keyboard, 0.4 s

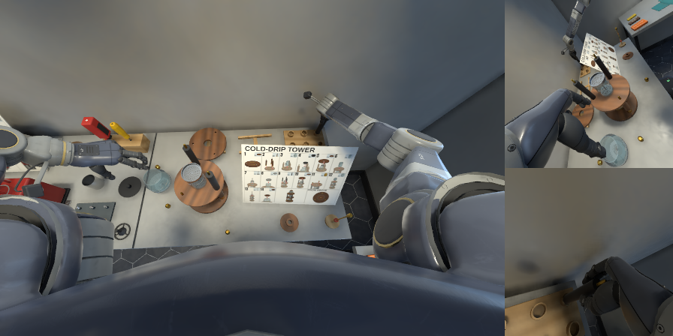R 345 700 564, 4 100 4, 68 -5 74, 18, tips 15 30 124, 24 62 125, 6 63 125, -10 40 59, -21 40 53. L -384 515 220, 5 100 2, -92 6 -38, 88, tips 15 5 125, 23 -97 127, 6 -98 126, -10 -40 66, -21 -39 60. Base. Head -3 66. Camera 827, 0 91 41, 100 0 0

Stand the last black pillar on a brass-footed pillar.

R> a17 r86 s10 q3 x15 ring 0 1 -1 little 0 1 -1 L> x1
